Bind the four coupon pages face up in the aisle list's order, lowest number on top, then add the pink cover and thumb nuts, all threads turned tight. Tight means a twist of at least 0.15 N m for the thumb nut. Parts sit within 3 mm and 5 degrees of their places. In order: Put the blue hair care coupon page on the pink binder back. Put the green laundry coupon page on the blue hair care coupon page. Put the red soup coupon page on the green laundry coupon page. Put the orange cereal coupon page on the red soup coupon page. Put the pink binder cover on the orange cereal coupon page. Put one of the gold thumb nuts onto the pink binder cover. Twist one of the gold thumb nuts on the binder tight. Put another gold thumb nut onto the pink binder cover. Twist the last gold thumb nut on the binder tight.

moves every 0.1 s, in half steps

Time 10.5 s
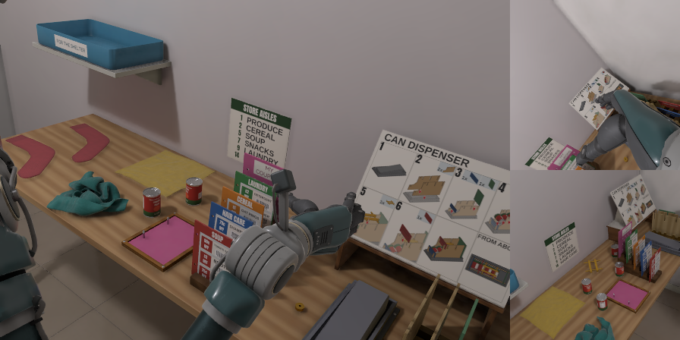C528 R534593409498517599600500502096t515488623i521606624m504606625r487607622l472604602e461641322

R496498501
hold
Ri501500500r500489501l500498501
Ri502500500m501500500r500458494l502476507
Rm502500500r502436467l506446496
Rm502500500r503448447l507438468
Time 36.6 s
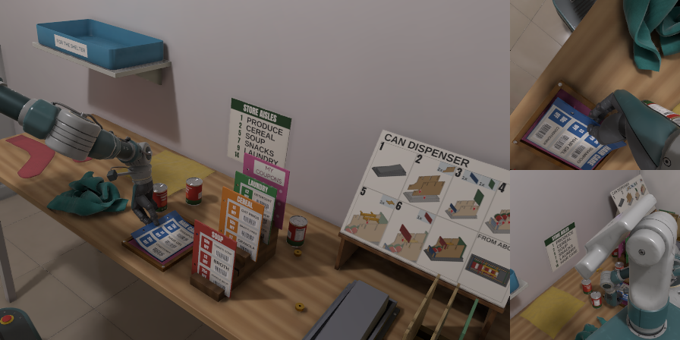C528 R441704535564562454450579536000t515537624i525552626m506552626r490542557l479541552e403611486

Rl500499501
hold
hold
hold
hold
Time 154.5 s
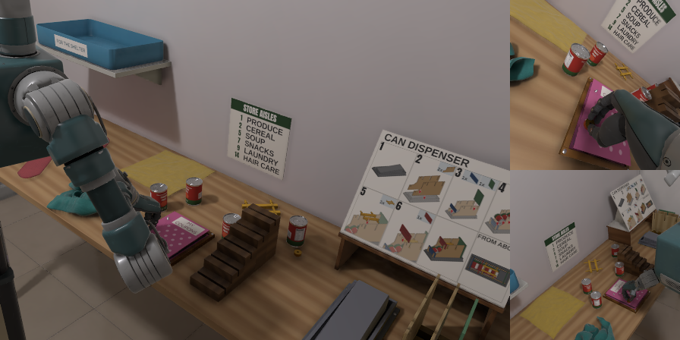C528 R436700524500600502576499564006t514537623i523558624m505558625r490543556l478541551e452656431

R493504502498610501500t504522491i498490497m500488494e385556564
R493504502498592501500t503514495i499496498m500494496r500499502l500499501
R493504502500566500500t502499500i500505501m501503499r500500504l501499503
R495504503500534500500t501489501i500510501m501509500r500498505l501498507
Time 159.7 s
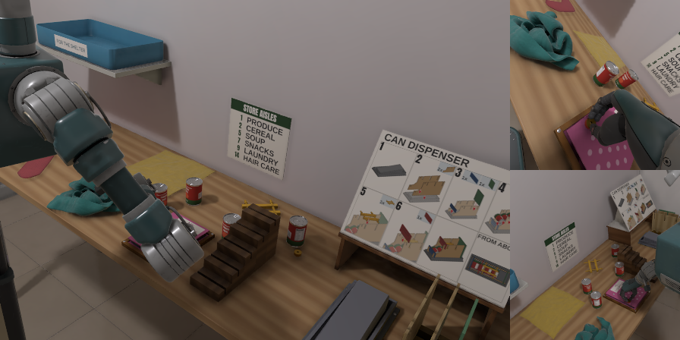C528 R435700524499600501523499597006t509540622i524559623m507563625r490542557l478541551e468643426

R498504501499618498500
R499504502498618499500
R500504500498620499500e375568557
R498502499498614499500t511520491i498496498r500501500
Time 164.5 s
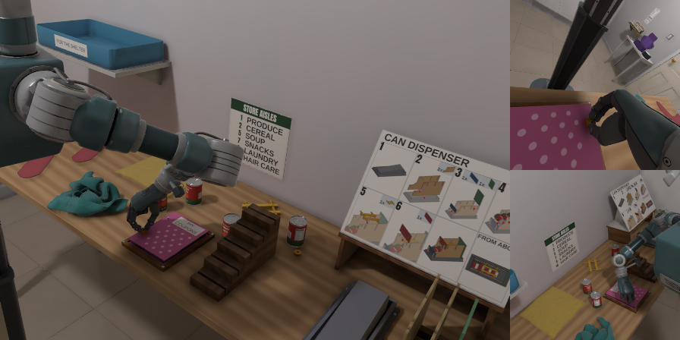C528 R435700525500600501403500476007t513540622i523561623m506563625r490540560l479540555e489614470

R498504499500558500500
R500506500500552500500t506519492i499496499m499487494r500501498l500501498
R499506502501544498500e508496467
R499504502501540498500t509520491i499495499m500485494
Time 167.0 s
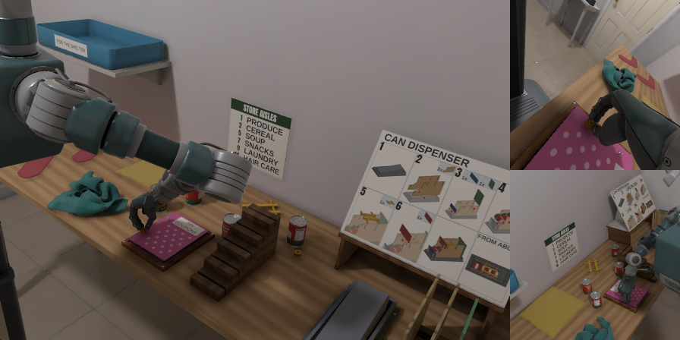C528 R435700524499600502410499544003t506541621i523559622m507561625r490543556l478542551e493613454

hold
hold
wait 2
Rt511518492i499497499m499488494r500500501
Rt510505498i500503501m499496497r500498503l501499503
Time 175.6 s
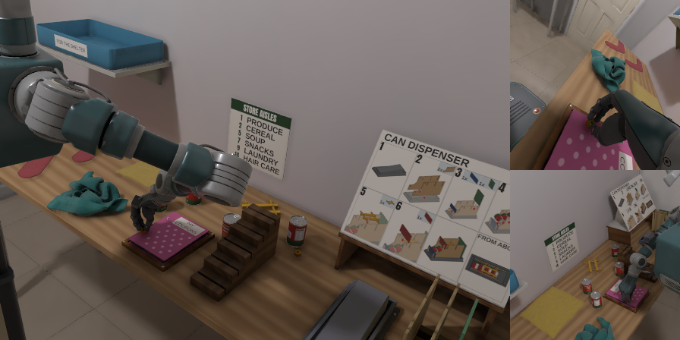C528 R435700524499600501423499564005t510540622i524557624m506562625r490542558l478541552e493612450

Rt509525488i497489496m500485493
hold
R496500499500500500500
hold
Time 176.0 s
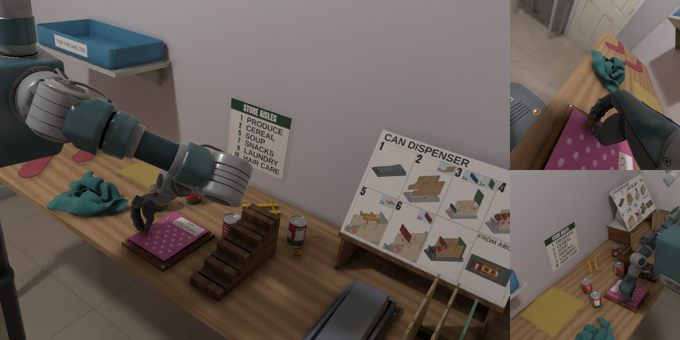C528 R435700524499600501423498564005t510540622i524557624m506562625r490542557l478541552e493612450

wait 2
Ri497489495m499484492r500501499l500501499
Rt508521490i498491496m500487493r500501500l501500500
Rt507506497i499500499m500496497r500500502l500500502
Rt506490502i500510501m501505500r500499505l501498504
Rt505485502i500512501m500507500r500498508l501498507
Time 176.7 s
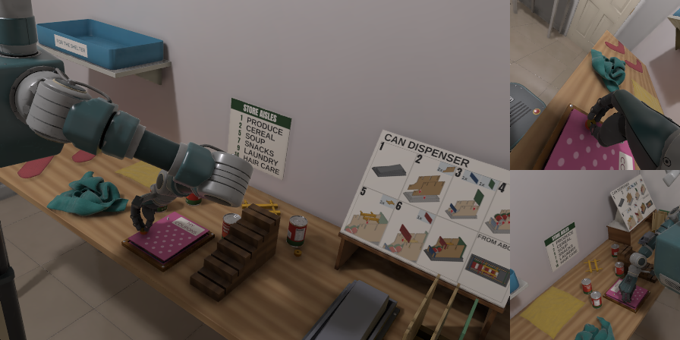C528 R435700524499600501423499564007t511539622i524558624m506563625r490542559l478541553e493612450

Rt505482503i500513502m500508501
Rt503484502i500506501m500505501r500499504
Rt500495500m500501500r500500502l500500502
R498498501t499501500i500499500r500499501
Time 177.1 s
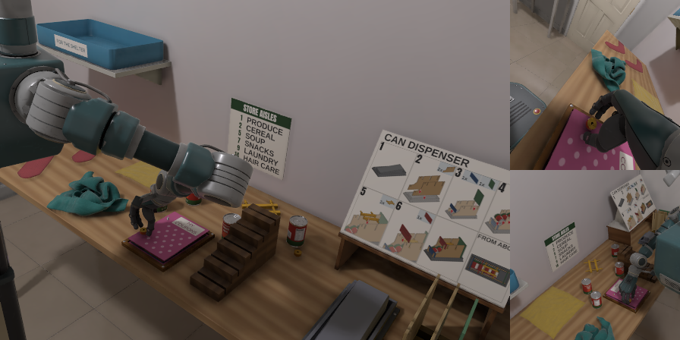C528 R435700523499600501423499564035t516521625i524570626m506570626r490541565l479539559e493612450

R499500502501492498500
R501502502501480498500
R501504502501470498500t500501500
R501502502501466498500
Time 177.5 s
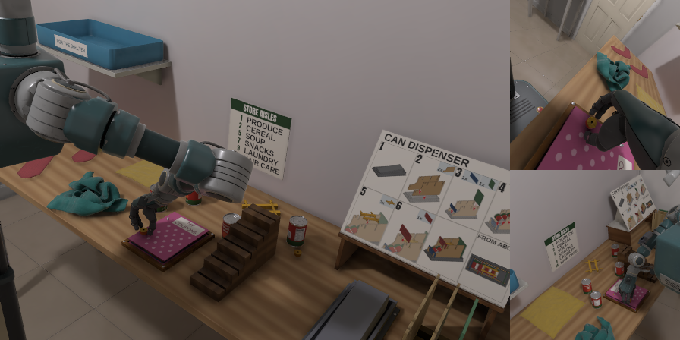C528 R436701524500600501416499554031t515523625i524569626m506570625r490540566l478539560e493611453

R498500501500472500500
hold
hold
hold
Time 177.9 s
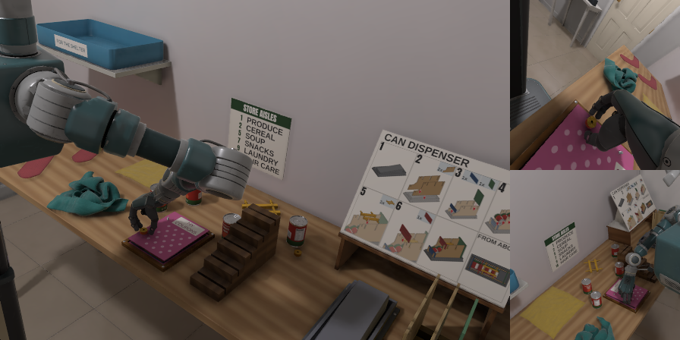C528 R436701524500600501410499543031t515524625i524569626m506570625r490540566l478539560e493611455

R496498499t500504500i500496500m500497500
R496496501t500506500i500494500m500495500
Ri500494500
Rt500505500i500494500m500495500
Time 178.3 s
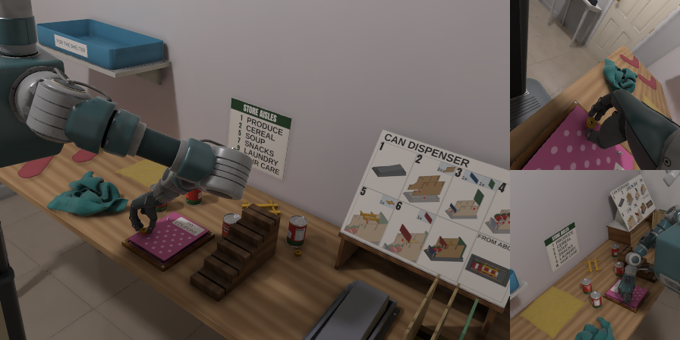C528 R435700524500600501410499543021t515529625i524565626m506565625r490540566l478539560e493611455

Rt500505500i500499500m500495500
Rt500505500m500495500
Rt500501500i499497499m500499500
Rt500507497i499492498m500497498r500500499l501500499
Rr500501498l501500498
Rt500508498i499492498m500495498
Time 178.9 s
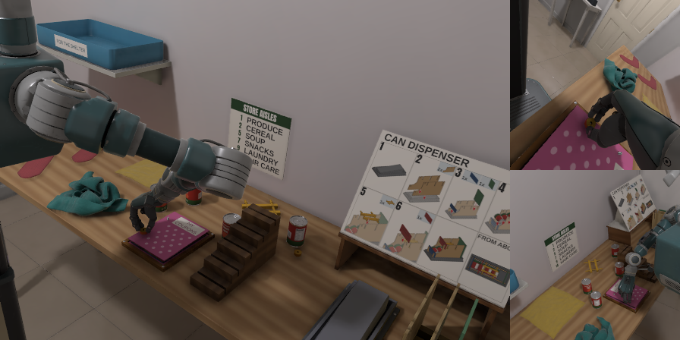C528 R435700524500600501410499543014t515533624i524562626m506562625r490540564l479539558e493611455

R498502499501502498500r500501498l500500498
R500502500501514498500
R500502500500528500500r500500499e504492487
R501502498500534500500
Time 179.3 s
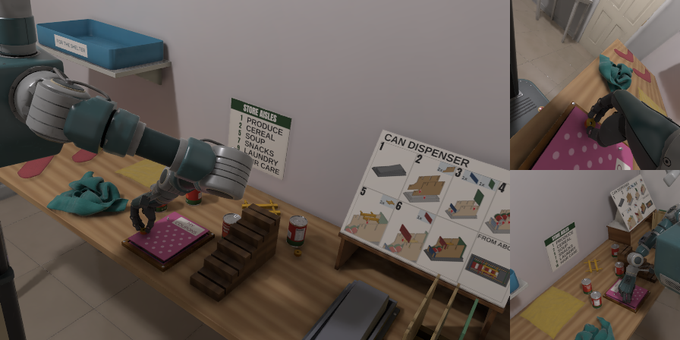C528 R435700524500600501416499554013t514534624i524561626m506562625r490541563l479539557e494610454

R498502499500536500500
R498502499500536500500
R498502499500534500500t503506498i499495499m500495498
R500502500501522498500
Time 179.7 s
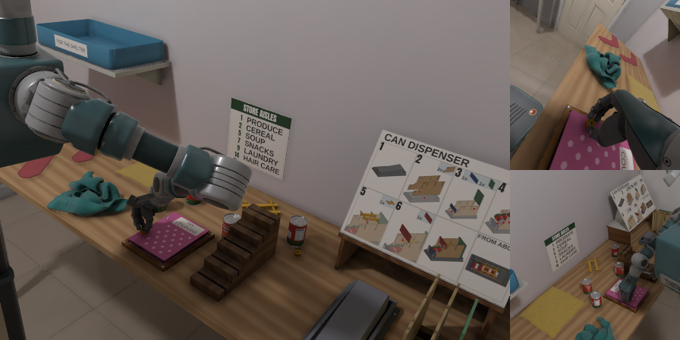C528 R435700524500600501431499573012t513534624i524560625m507562625r490541563l479539557e493613448

R500502500
hold
hold
R498500499500500500500
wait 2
Rt502505499i499496499
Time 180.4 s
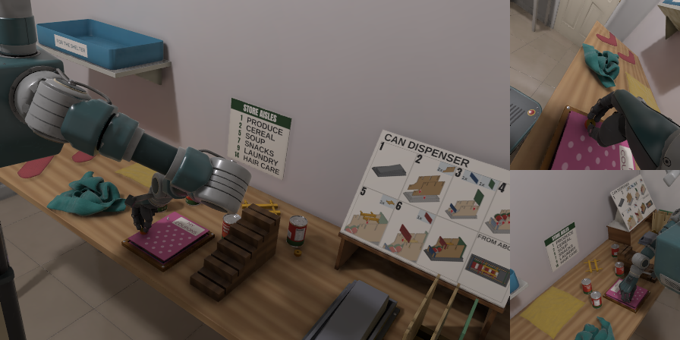C528 R435700524500600501432499573008t515538623i524559625m507562625r490541563l479539557e492614446

Rt501503500m499496499
Rt500497500i499501499m500500499r500500501l500500501
Rt500490501i500508500m500505500r500500502l500500502
Rt500486501i500511500m500508500
Rt500485502i500510500r500500502
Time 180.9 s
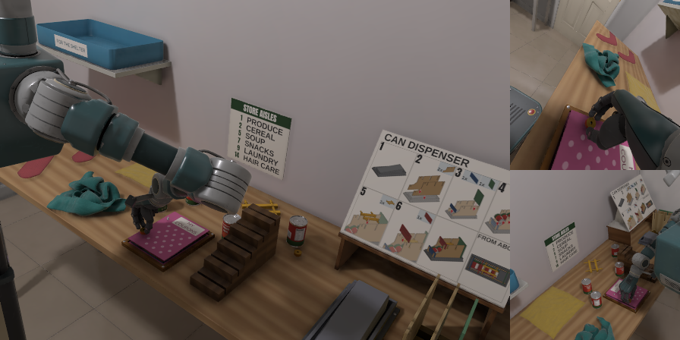C528 R435700524500600501432499574024t515528624i524567625m506567625r490541565l478539559e492614446

Rt500492501i500505500l501500501
hold
Rt500501500
R496500501500494500500t500501500
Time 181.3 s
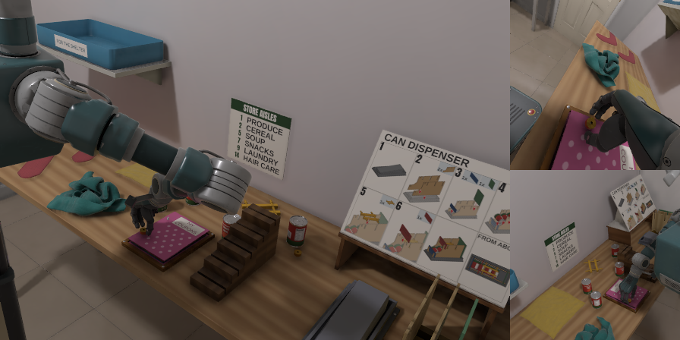C528 R435700524500600501432499573031t515524624i524570625m506570625r490541566l479539559e492614446

R498500501500482500500
R501502502500470500500
R501502502500466500500
R498500501500470500500
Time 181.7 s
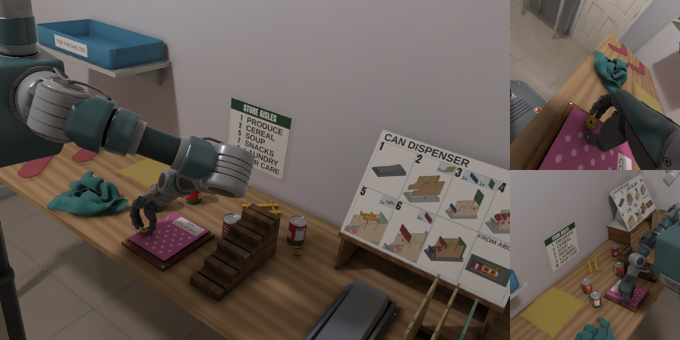C528 R436701524500600501418499558031t515524624i524570625m506570625r490541566l479539559e494609453

R496498499
R496498499501494498500
hold
R496500499500500500500
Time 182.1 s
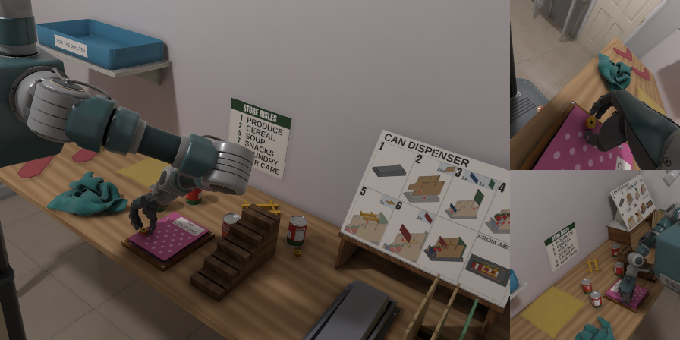C528 R436700524500600502416499553031t515524624i524570625m506570625r490541566l479539559e494608455

hold
hold
R498500501t500504500i500496500m500496500
Rt500505500m500495500
Ri500496500m500495500
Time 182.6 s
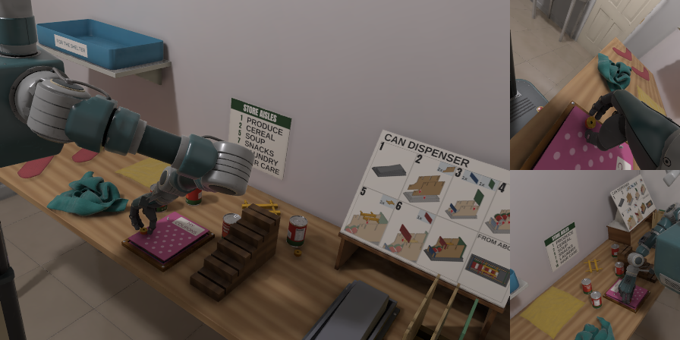C528 R436700524500600501416499554025t515527624i524567625m506567625r490541566l479539559e494609455

Rt500504500i500496500m500495500
Rt500504500i500496500m500495500
Ri500495500m500495500
Rt500504500i500501500m500500499
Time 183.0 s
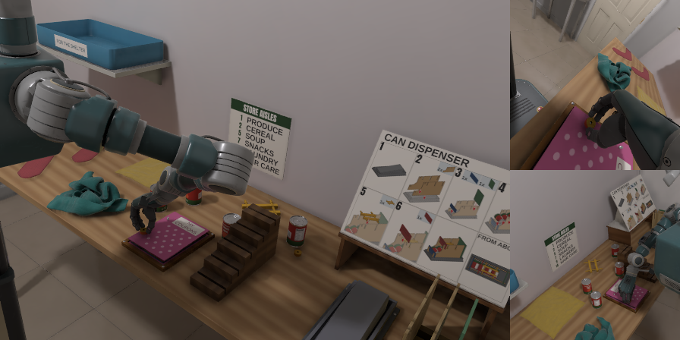C528 R435700524500600502416499554017t515531625i524564626m506562626r490541566l479539559e494609455

Rt500506498i499497499m500496498
Rt502518494i498491497m500491496r500500498l500500498
Rt503528487i498484494m499484493r500500497
R498500499500502500500t502523491i498486495m499487494l501500497
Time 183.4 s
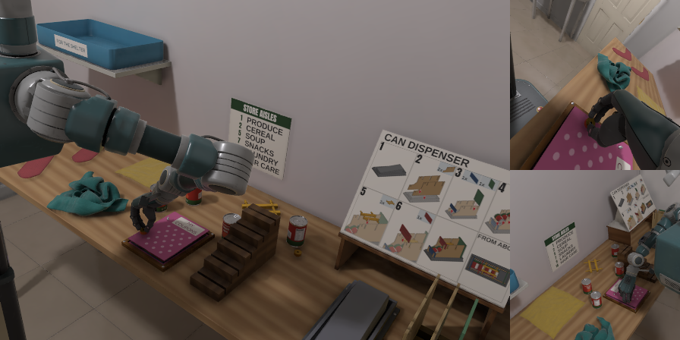C528 R435700524500600502416499554007t516538622i523560624m506561625r490541563l479539558e494608455

R498502499500514500500t501515495i499491498m499490496r500500497
R498502499500528500500i499493498r500500497l501500498e502498488
R498502499500534500500t502515494i499493498m500490495l500500498
R498504499498534499500t503516493i498493497m500489495r500500497l500500498
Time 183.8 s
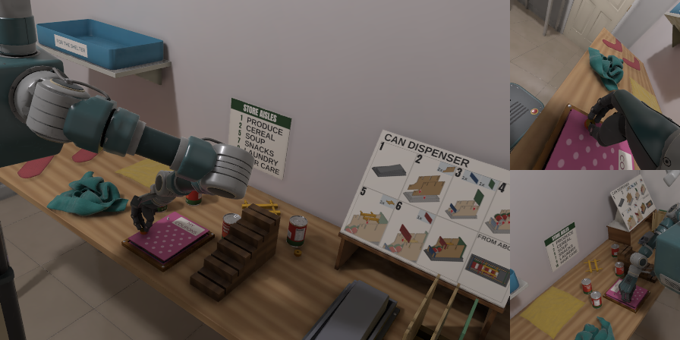C528 R435700524499600502427498569006t513538622i524558624m506561625r490540561l479539555e494609452

R498504499498536499500t504517492i498493497r500501498l500501498
R500502500501534498500t505518492i498492497m500488494r500501498
R500502500501522498500t506520492m500487494l500501499
hold
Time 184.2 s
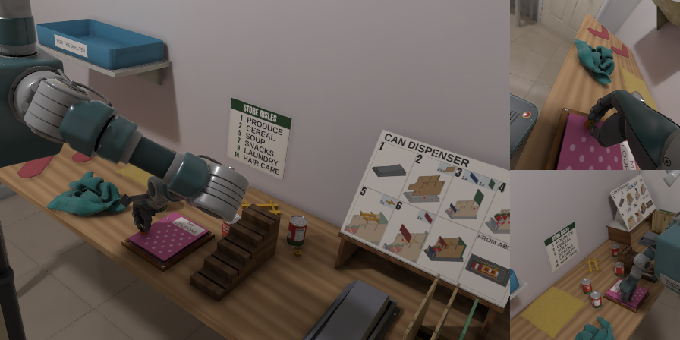C528 R435700524500600502441499581006t511538622i524557624m507561625r490541559l479540553e491616444

Rt507521491i498491497m499486494r499501498l500501499
Rt507522489m499486493
R501502498500504500500t507523489i498490496m499485493l500501499
R501502498500514500500t507525489r500501499
R501502498498524499500
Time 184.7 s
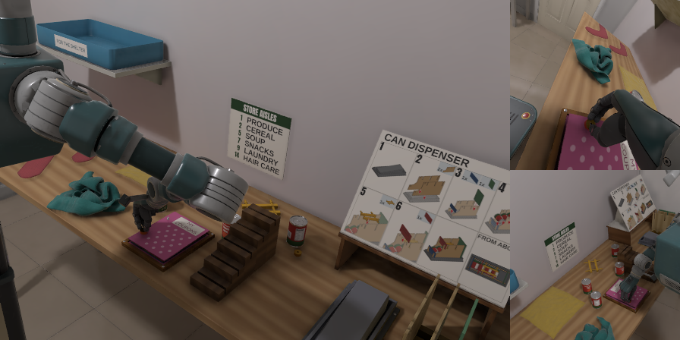C528 R435700524499600502444498583005t511538622i524557624m507561625r490542557l478542552e490618442

R499502498498530499500
R498502499499532498500
R500502500501532498500
R501502498500530500500
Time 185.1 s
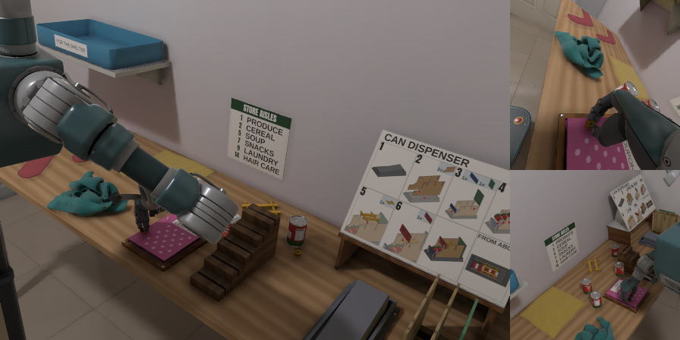C528 R435700524500600502463498593005t508539622i524556623m508561625r490543557l478542552e486625435

R502502499498520499500
hold
hold
R502502499501514498500
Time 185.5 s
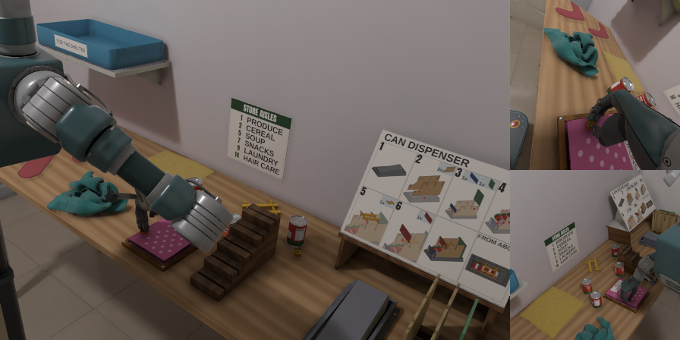C528 R435700524499600502471498596004t506539622i524556623m508561625r490543557l478542552e484627433

R502502499501526498500
R501502498498530499500
R502502499498528499500
R502502499499520498500
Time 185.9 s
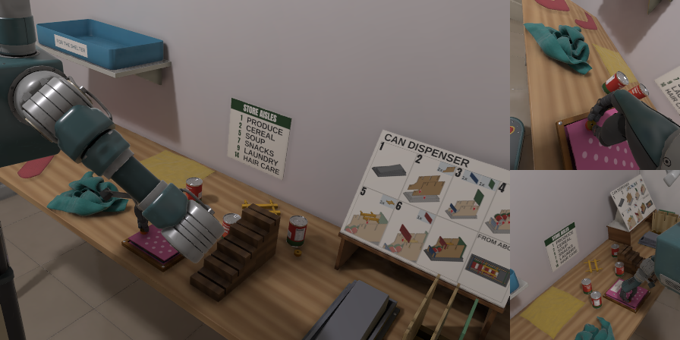C528 R435700524499600502488498599003t504540621i524556623m508562625r490543557l478542552e480632430

hold
hold
R498500499500500500500
hold
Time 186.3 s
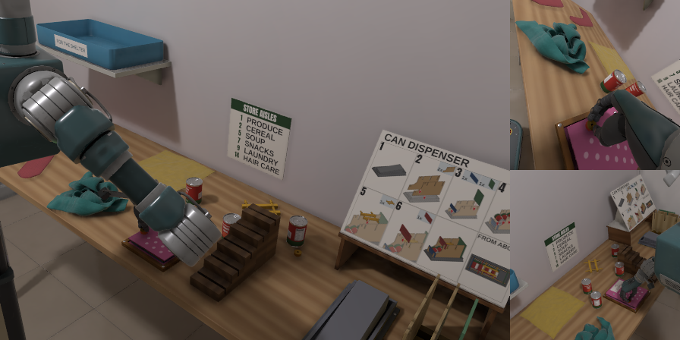C528 R435700524499600503491497600003t504541621i524555623m508562625r490543557l478542552e479633429

hold
hold
R498500501500500500500
hold
hold
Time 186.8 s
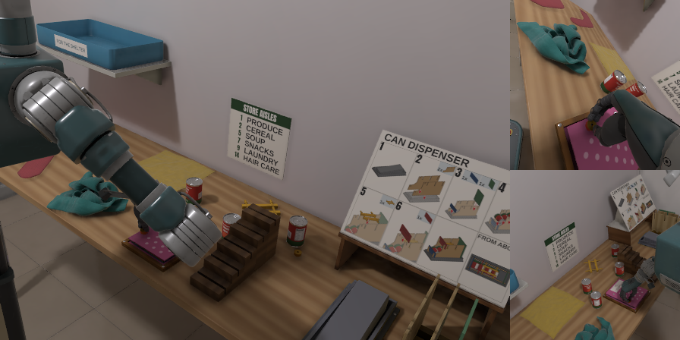C528 R435700524499600503491497600003t504540621i524555623m508561625r490543557l478542552e479633429

hold
Rt514522490m497484492l500500499
Rt513518492i498495497m497486493l501500500
R498500499t512504499i500503500m498496497r500499504l501498502
Rt509489503i500512502m500506500l501498506
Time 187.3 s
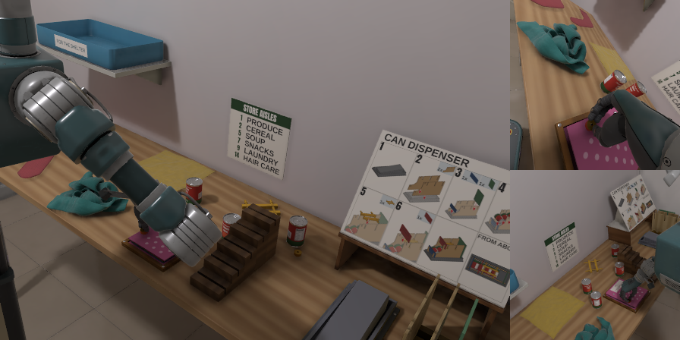C528 R435700524499600503491497600004t506540621i523557623m506560624r490542558l479540553e479633429

Rt508484503i501514502m500509500r500498508l500499504
Rt509482503i501514503m500511502r500499505l500499502
Rt507484502i500506501m500505501r500499504l500500502
Rt503494500i500501500r500500502
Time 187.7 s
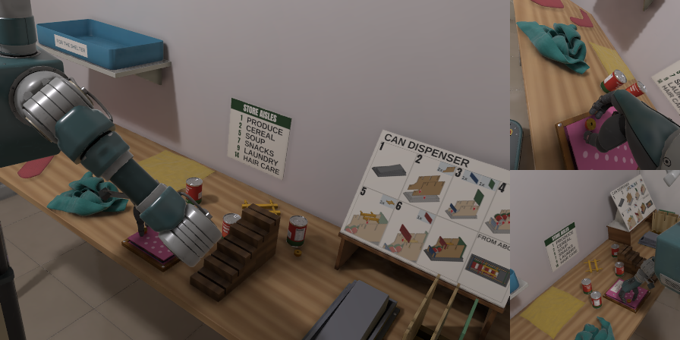C528 R435700524499600503491497600034t517521624i524571626m506570625r490540565l478539557e479633429

Rt499501500
Ri500499500r500500501l500500502
hold
hold
Rl501500501
